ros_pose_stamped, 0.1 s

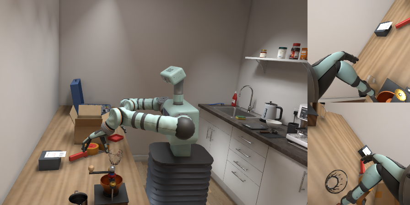R 407 -31 211, -5 -1 -100, 97 25 -5, 81, tips 13 -22 98, 18 100 98, 3 101 99. L 499 367 278, 0 0 -100, -99 17 0, 81, tips 13 12 103, 18 -89 104, 4 -91 105. Base. Camera 421 1332 733, -17 -96 -21, -98 15 9
right_pose: {position: {x: 0.4073, y: -0.0307, z: 0.2111}, orientation: {x: -0.612, y: -0.791, z: 0.020, w: 0.015}}
right_gripper: {position: 0.0806}
right_thumb: {thumb_x: 0.0127, thumb_y: -0.0216, thumb_z: 0.0975}
right_index: {index_x: 0.0178, index_y: 0.1002, index_z: 0.0978}
right_middle: {middle_x: 0.0032, middle_y: 0.1007, middle_z: 0.0989}
left_pose: {position: {x: 0.4994, y: 0.3666, z: 0.2778}, orientation: {x: 0.645, y: -0.764, z: 0.000, w: 0.001}}
left_gripper: {position: 0.0806}
left_thumb: {thumb_x: 0.0129, thumb_y: 0.0119, thumb_z: 0.1028}
left_index: {index_x: 0.0176, index_y: -0.0893, index_z: 0.1041}
left_middle: {middle_x: 0.0035, middle_y: -0.0908, middle_z: 0.1046}
base: {forward: 0.0000, left: 0.0000, turn_left: 0.000}

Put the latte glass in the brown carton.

right_pose: {position: {x: 0.4055, y: -0.0289, z: 0.1766}, orientation: {x: -0.612, y: -0.791, z: 0.019, w: 0.015}}
right_thumb: {thumb_x: 0.0131, thumb_y: -0.0215, thumb_z: 0.0977}
right_index: {index_x: 0.0177, index_y: 0.1003, index_z: 0.0978}
right_middle: {middle_x: 0.0033, middle_y: 0.1012, middle_z: 0.0991}
left_pose: {position: {x: 0.4996, y: 0.3657, z: 0.2781}, orientation: {x: 0.645, y: -0.764, z: 0.000, w: 0.001}}
left_thumb: {thumb_x: 0.0129, thumb_y: 0.0120, thumb_z: 0.1031}
left_index: {index_x: 0.0173, index_y: -0.0900, index_z: 0.1039}
left_middle: {middle_x: 0.0038, middle_y: -0.0916, middle_z: 0.1049}
base: {forward: 0.0000, left: 0.0002, turn_left: 0.000}
